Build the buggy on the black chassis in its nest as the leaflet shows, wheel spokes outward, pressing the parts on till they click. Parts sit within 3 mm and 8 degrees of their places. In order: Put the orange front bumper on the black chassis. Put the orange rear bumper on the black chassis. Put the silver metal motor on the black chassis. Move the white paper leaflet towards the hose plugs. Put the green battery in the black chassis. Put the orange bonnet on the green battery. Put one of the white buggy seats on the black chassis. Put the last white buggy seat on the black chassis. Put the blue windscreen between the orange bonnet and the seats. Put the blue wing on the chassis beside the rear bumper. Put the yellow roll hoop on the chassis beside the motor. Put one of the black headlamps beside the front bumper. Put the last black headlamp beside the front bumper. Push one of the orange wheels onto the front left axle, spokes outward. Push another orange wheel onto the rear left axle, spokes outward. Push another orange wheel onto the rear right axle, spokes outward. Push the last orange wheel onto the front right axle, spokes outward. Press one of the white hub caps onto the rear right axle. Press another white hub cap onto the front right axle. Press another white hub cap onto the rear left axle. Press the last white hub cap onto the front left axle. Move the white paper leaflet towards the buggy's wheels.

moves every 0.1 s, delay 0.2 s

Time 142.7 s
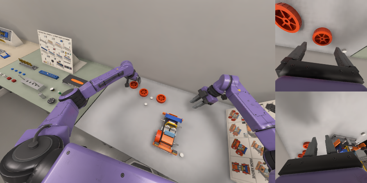C552 R588643339458591496509500400030e618596258 L493653403518591538409500542094e424601322

L500521499
L500523500
L500521499
L500516499e504508497
L501508500
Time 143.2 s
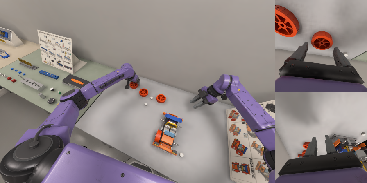C552 R588643339458591496509500400030e618596258 L493661403518591538409500542085e425603321

L500504500500500500460
L500501500500500500460
L499500500500500500460
L499500500500500500490
L499500500500500500490
